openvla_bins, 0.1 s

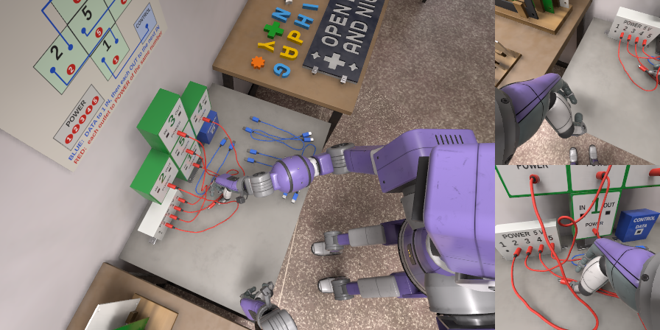R -115 120 1086, -43 65 63, -66 -70 28, 13, tips 15 27 124, 15 66 125, 6 44 74, -10 40 66. L 39 365 898, 31 -23 92, 82 -43 -38, 12, tips 17 -28 107, 17 -66 108, 6 -44 74, -10 -40 66. Base. Camera 1094, -1 -36 -93

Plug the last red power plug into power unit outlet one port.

128 128 128 128 128 128 35 128 128 128 128 128 128 128 128 128 128 128 128 128 128 128 128 128 128 32 128 128 128 128 128 128 128 128 128 128 128 128 128 128 128
